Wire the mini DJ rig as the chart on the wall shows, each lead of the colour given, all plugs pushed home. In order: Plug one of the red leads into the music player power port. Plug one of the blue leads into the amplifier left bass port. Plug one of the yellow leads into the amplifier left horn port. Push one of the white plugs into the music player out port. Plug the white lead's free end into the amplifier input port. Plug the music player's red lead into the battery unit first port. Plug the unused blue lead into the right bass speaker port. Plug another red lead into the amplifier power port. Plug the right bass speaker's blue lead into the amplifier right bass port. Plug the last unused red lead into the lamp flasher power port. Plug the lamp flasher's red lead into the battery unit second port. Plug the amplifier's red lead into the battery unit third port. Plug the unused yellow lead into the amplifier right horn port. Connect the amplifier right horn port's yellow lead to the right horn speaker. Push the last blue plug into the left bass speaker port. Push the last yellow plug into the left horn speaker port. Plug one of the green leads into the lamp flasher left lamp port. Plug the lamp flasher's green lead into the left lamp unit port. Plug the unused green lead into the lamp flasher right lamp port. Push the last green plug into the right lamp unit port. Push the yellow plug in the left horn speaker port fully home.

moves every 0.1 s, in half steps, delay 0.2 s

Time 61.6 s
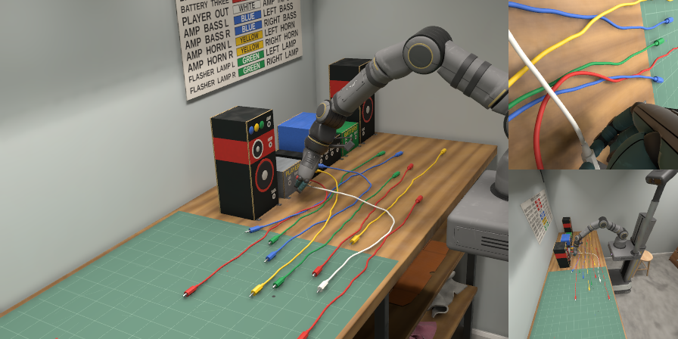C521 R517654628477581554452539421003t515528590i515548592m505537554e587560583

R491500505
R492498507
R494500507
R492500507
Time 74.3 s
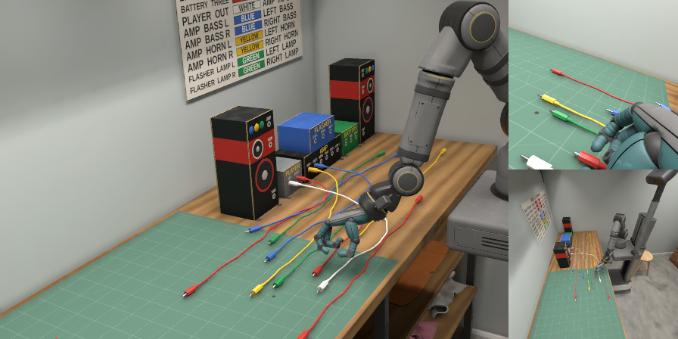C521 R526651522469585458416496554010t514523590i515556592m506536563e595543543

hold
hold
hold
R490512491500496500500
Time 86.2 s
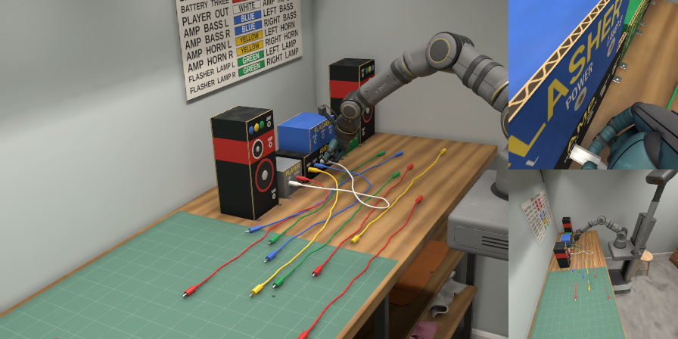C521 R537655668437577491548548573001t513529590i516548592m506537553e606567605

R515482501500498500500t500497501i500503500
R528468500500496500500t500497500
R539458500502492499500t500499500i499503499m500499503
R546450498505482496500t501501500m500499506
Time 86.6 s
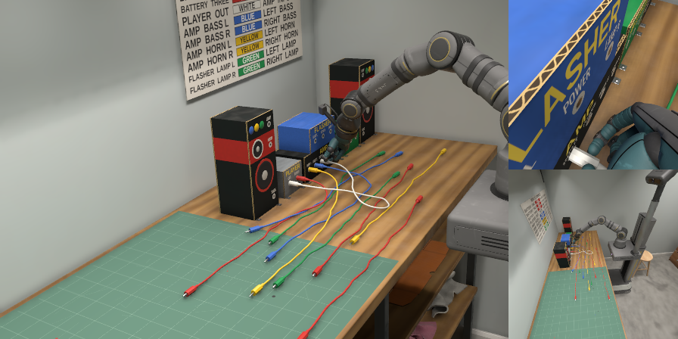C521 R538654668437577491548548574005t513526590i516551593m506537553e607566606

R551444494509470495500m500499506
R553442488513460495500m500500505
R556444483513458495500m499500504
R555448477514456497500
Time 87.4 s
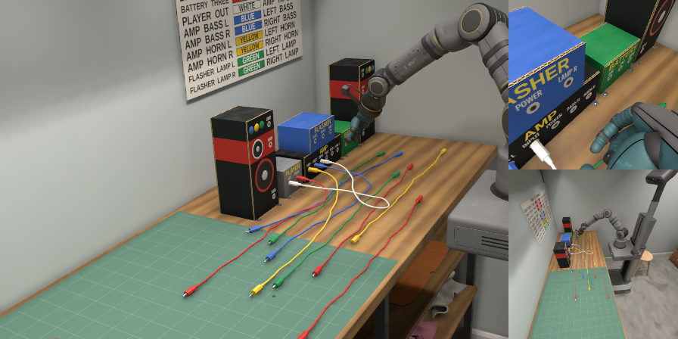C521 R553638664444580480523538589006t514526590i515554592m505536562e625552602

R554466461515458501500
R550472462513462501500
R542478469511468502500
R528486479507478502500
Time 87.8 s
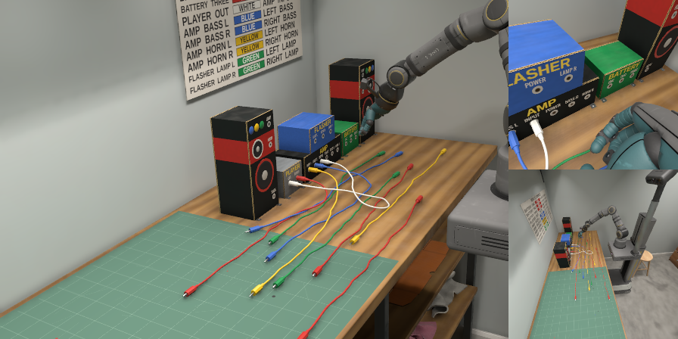C521 R561632659449582475504531595006t514526590i515554592m505536562e637547598

hold
hold
hold
hold
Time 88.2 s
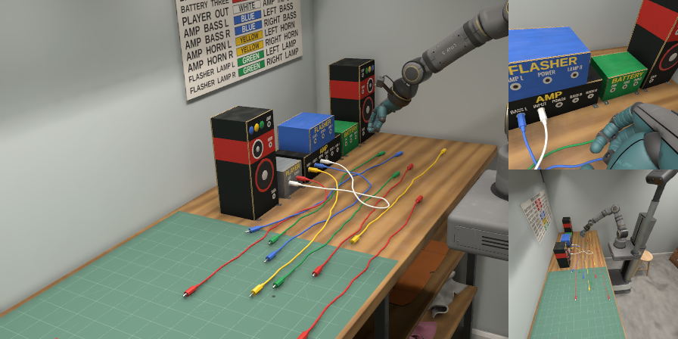C521 R568629654453584472488525596006t514526590i515554592m505536562e646546596

B500501500
B500509500
B499524500
B499540500
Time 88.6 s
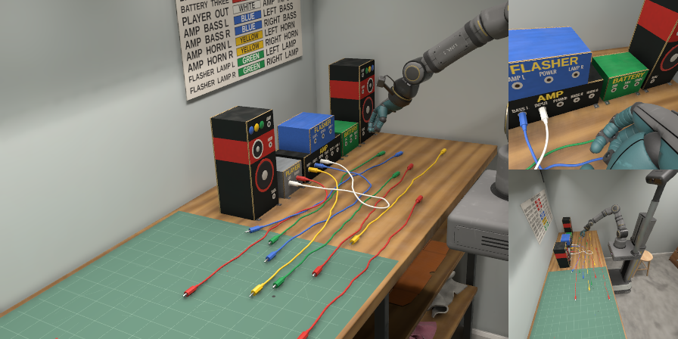C521 R568629654453584472487525596006t514526590i515554592m505536562e646546596

B499549500
B499548500
B499540500
B499525500
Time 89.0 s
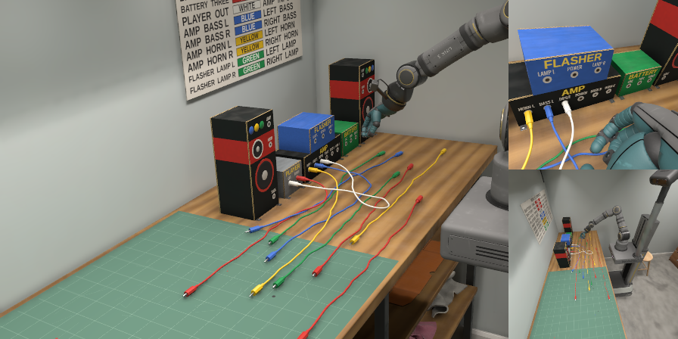C521 R561629642453584472487525596006t514526590i515554592m505536562e638546584

hold
hold
hold
hold
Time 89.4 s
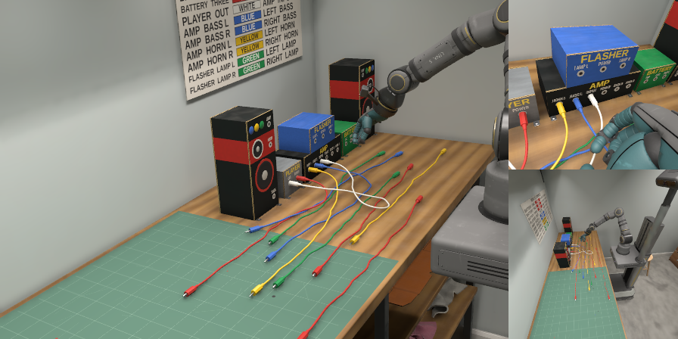C521 R554629631453584472487525596006t514526590i515554592m505536562e632546574

hold
hold
hold
R489500489499498498500t500497500i499502500
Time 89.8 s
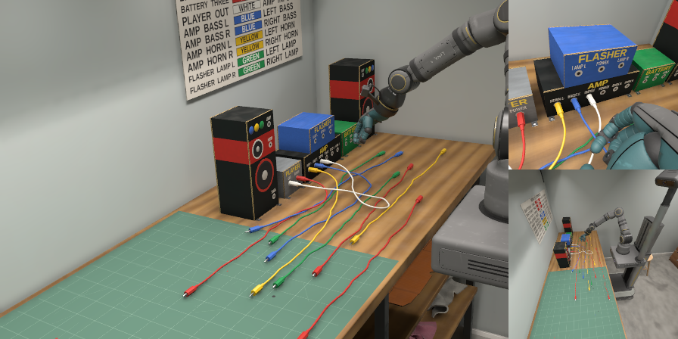C521 R555629632453584472487525596006t514526590i515554592m505536562e633546574

R478502476499494496500e494500502
R461504459498490494500
R447506445500486494500
R432508427499484492500
R420510413498480490500
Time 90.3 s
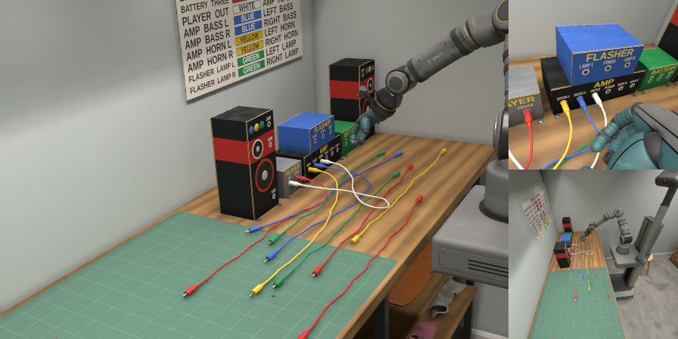C521 R552629629455584470485526595010t514524590i514556592m505536562e632546574

R410512403496478491500
R406512397496474491500
R403512396495474493500
R402514394496472495500e434504499
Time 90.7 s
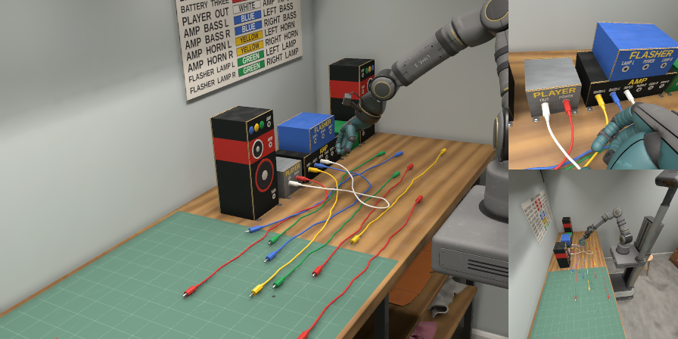C521 R541631617462586465477527593010t514523590i514556592m505536562e624544573

R402514392497472497500e431508498
R402514392499472498500
R402514392501472502500
R403514391502472506500
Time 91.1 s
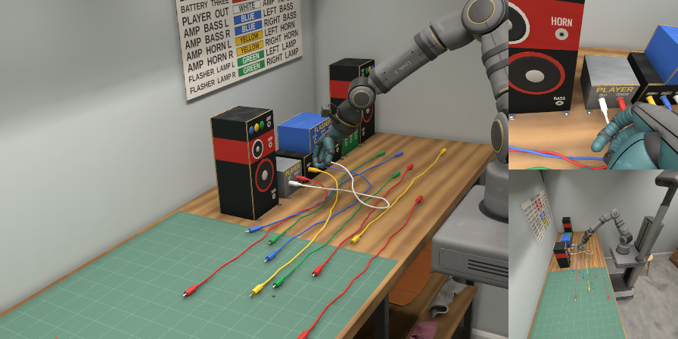C521 R526633600471586459464530588010t514523590i514556592m505536562e614545573

R403516391501474508500
R403516391502474512500
R404516393505476513500
R406516392506476515500e419514460
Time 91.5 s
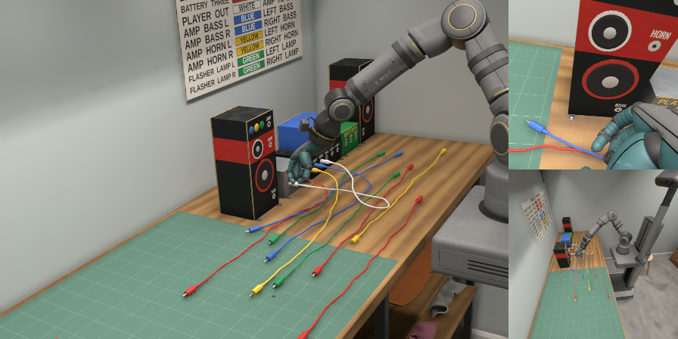C521 R510635582476586455451529582010t514523590i514556592m505536562e603547573

R405518390506478515500
R405518390508478516500
R405520390508480516500
R408520392509480518500
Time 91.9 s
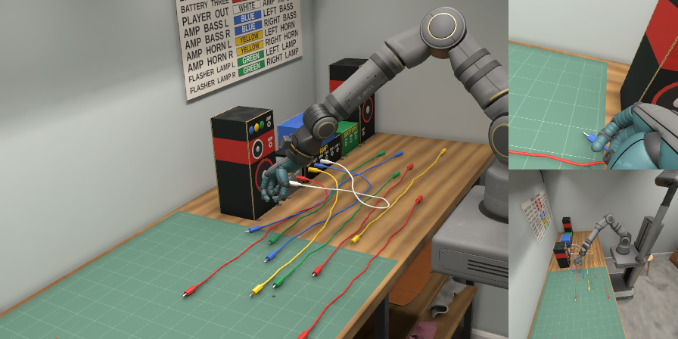C521 R495638565476586454438523575010t514523590i514556592m505536562e590550568

R408522392509480518500
R409526393510480520500
R409528395510482520500e425544404
R413532400511482519500e432550404
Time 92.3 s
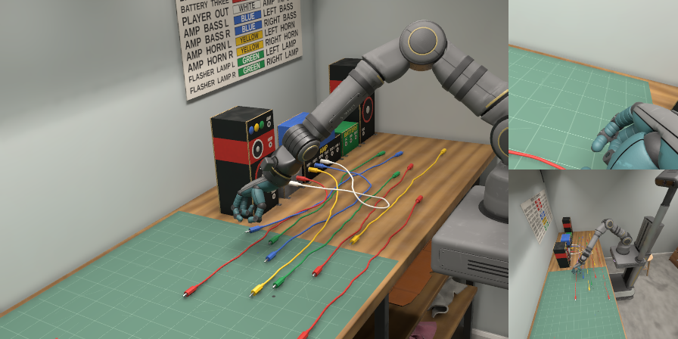C521 R480642548474585455429514569010t514523590i514556592m505536562e577554558

R422532412510484515500e443556417
R434534427508486514500e453560439
R450534446507490512500
R464532462
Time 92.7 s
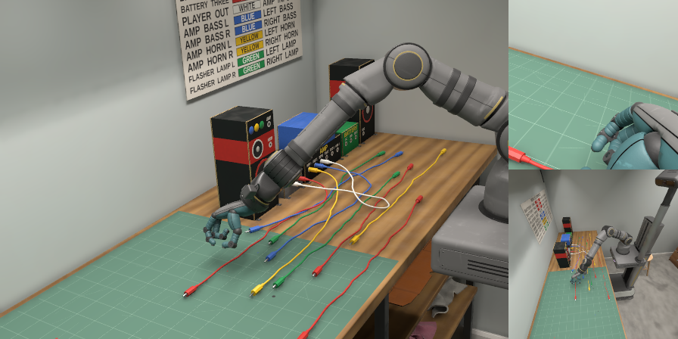C521 R466647531470585457421503561010t514523590i514556592m505536562e566562545

R478522481503496507500
hold
hold
hold
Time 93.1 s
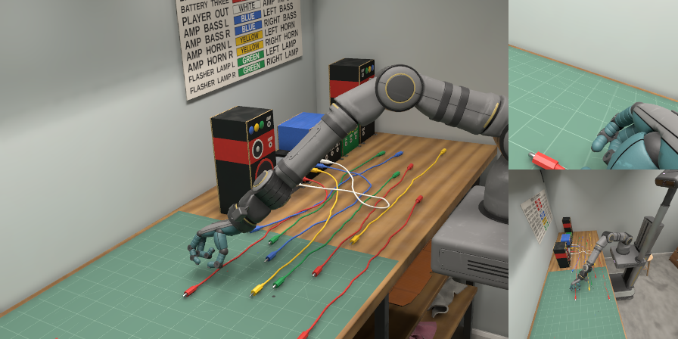C521 R459653524468585458418498557010t514523590i514556592m505536562e561570540

R500498500
hold
R498506494
R490518485500498500500
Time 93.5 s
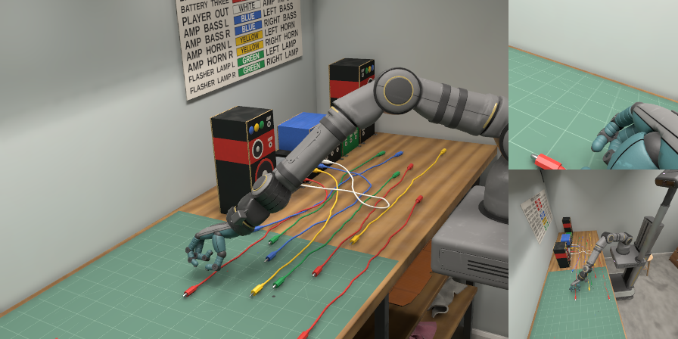C521 R459653523467585458418496557010t514523590i514556592m505536562e561571540

R481532473
R474544465
R475546467500498500500
R479540474
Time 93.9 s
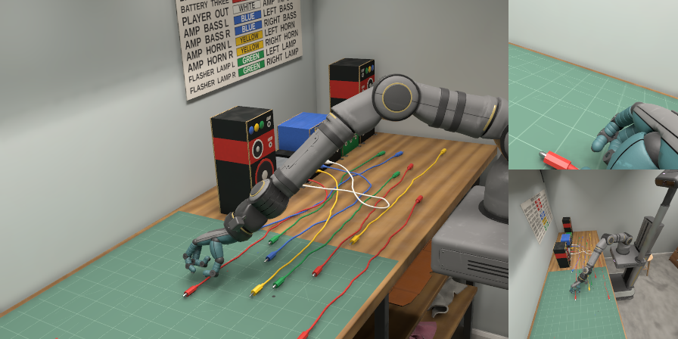C521 R457656521468585458417497556010t514523590i514556592m505536562e559574539

R486528486
R493514492
hold
Rt500500501
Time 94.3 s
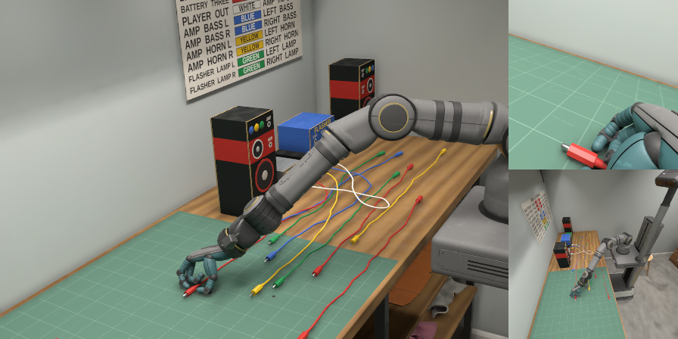C521 R454662517468585457417497556010t514523590i514556592m505536562e557582535

hold
Rt500502501i500497500
R500504500t500504501i501495500
hold
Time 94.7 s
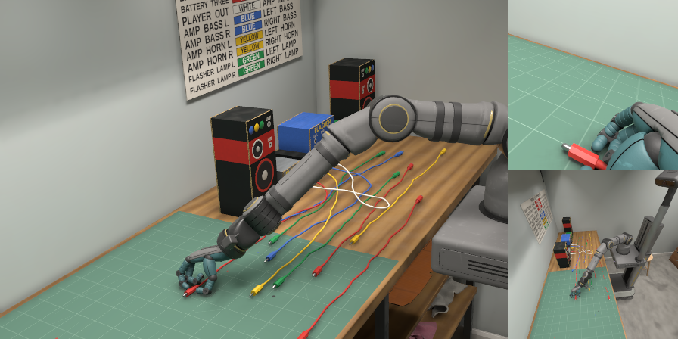C521 R454663516468585457417497556010t515524590i514556592m505536562e557583535

Ri501495500
Ri500495500
Rt499502501i500495500
Rt499498500i500499499
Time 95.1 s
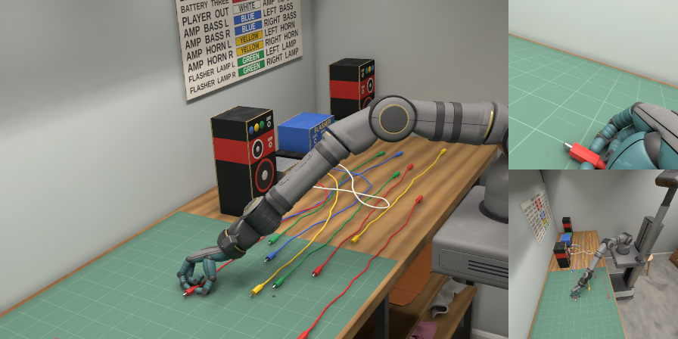C521 R454663516468585457417497556004t515527590i515551592m505536562e557583535

Rt500501499i501497498m500500499
Rt500505497i501495496m501500497
Ri501494497
Rt500507498i501494497m500500497
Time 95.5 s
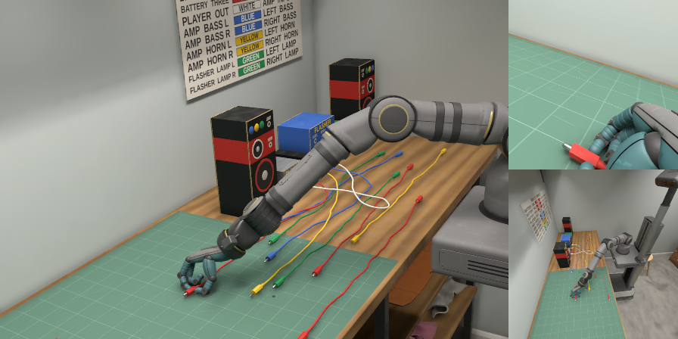C521 R454663516468585457417497556003t516527589i516549591m505536561e557583535

Ri501494498m500500497
hold
R501496502m500500497
R501490502i501493497
R503480503
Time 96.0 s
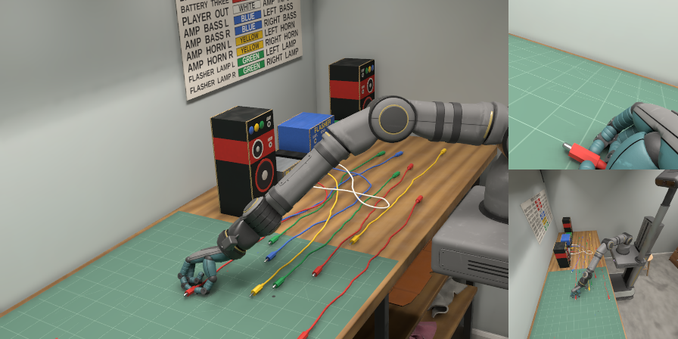C521 R454663516468585457417497556002t516528589i516548591m505536557e557583535

R506466504t500506498i501494497m500501498
R508454504t500504499i501496499
R510444505t500503499i501497499
R510444505
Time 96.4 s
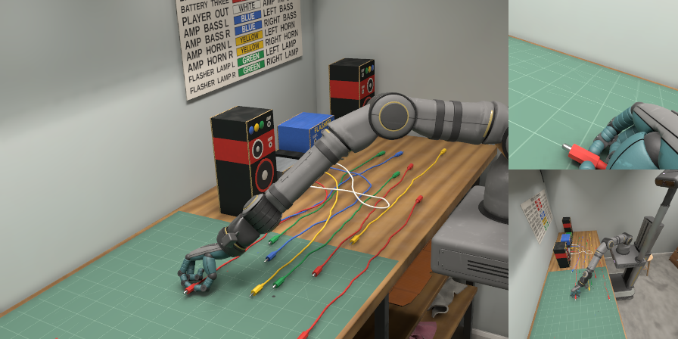C521 R454661516468585457417497556002t515528590i515547591m505536555e557581535

R510450505m500500501
R508466504
hold
hold
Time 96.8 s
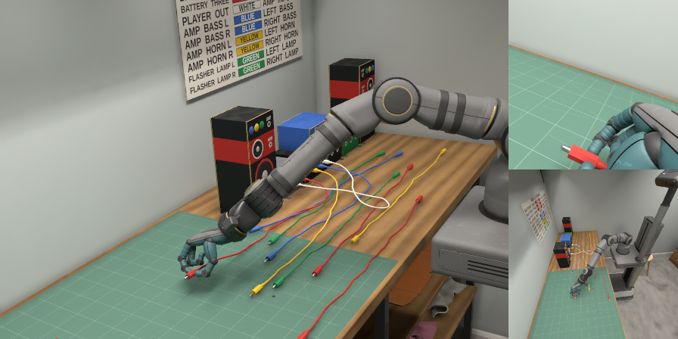C521 R455653517468585457417496556003t515527590i516548592m505537554e559574537

hold
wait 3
R501498502
hold
hold
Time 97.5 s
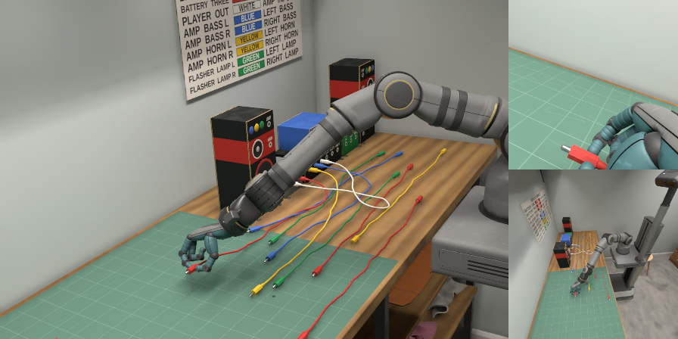C521 R456650517468585457417497556002t515527590i516548592m505537554e560572537

hold
B500494500
B500484500
R504496505 B500472500
B501462500
B501452500
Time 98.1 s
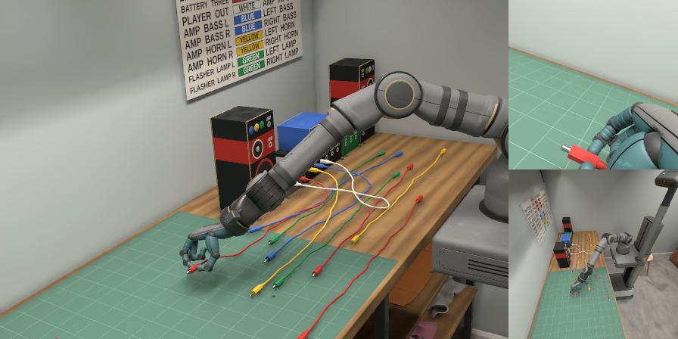C521 R457651519468585458417497556002t515527590i516548592m505537554e561572540

B501444499
B501437499
B501433500
B501431500
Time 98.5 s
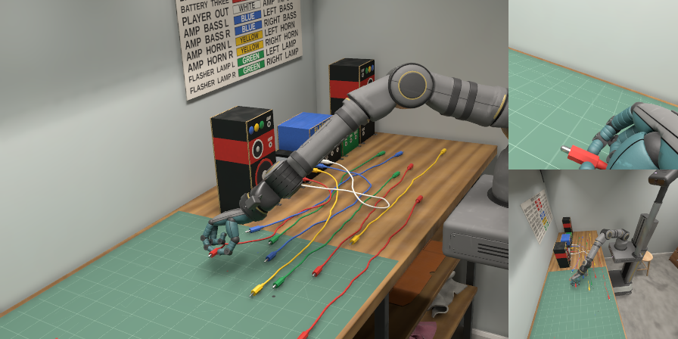C521 R467650535468585458417497556002t515527590i516548592m505537554e572572556

B501431500
B501433500
B501437499
B501443499
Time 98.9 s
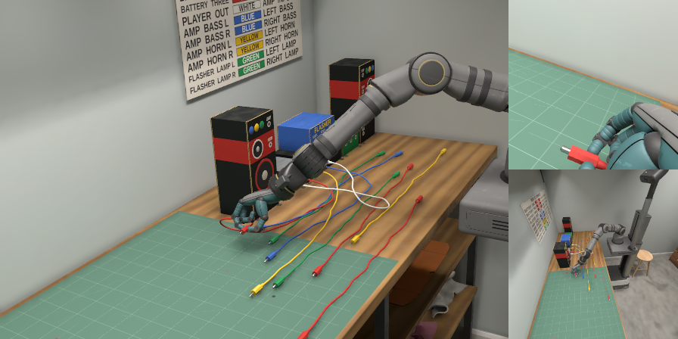C521 R483650559468585457417497556002t515527590i516548592m505537554e587572580

B501451500
B501460500
B500470500
B500482500
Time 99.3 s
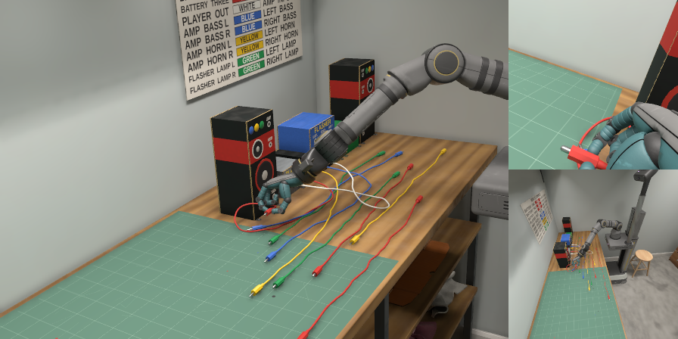C521 R496650580468585457417497556002t515527590i516548592m505537554e600572600

hold
hold
hold
hold
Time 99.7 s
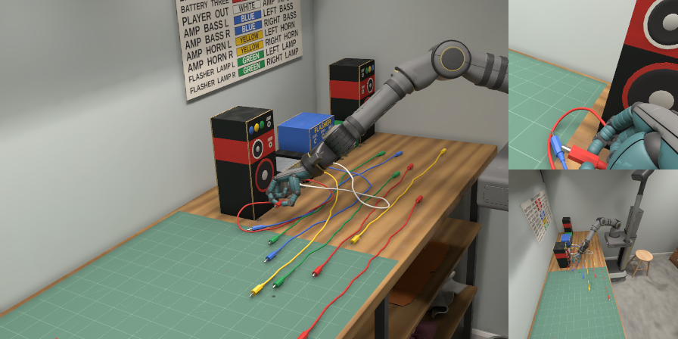C521 R501650587468585457417497556002t515527590i516548592m505537554e605572607

hold
hold
R507484506500506500500
R512470515499512498500
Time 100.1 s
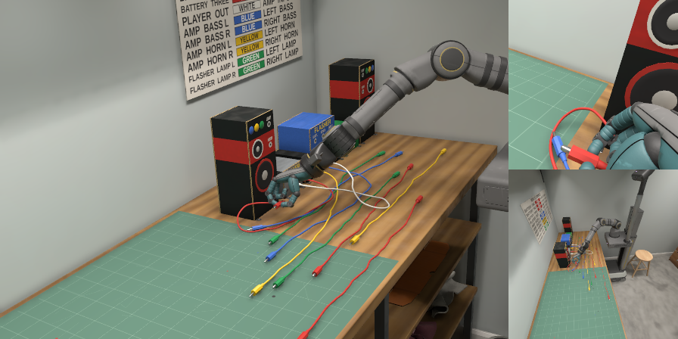C521 R500650587468585458417497556002t515527590i516548592m505537554e605572607

R527458532499520498500
R541456551499526496500
R559458572499534496500
R570462589499540496500t502504499i500496498
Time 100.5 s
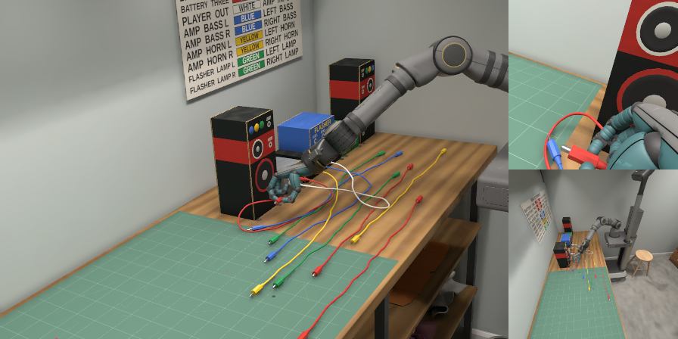C521 R502647589466585459420497560002t515527590i516548592m505537554e606569607

R580468602499544496500t502505498i500495497m500500499
R584474609496546495500t502506498i501494497
R586480613496548495500
R587486617496548495500t501507497i501493496m500501499
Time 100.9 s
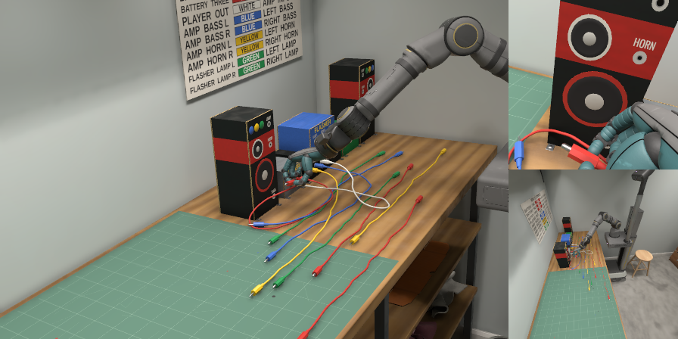C521 R511641601460585466433499575002t516527590i515548592m505537554e613557607

R585490617496548495500
R585494617496548495500t501508497i501492496
R583496618496550495500
R583500618496550495500
